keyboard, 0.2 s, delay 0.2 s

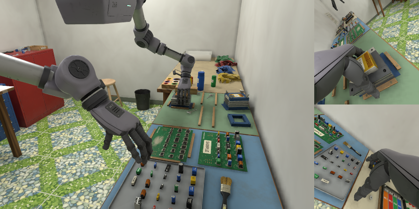R -85 316 443, 0 100 0, 96 0 -27, 96, tips 15 -12 123, 26 105 124, 5 106 125, -16 106 122, -40 102 103. L 143 497 1220, 0 100 0, 27 0 96, 96, tips 15 15 122, 26 -109 123, 5 -106 125, -16 -106 122, -40 -102 103. Base. Camera 1316, -1 40 92, 100 2 0

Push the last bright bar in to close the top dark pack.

L> x1 thumb -1 -2 0 index -1 2 1 little 1 2 1
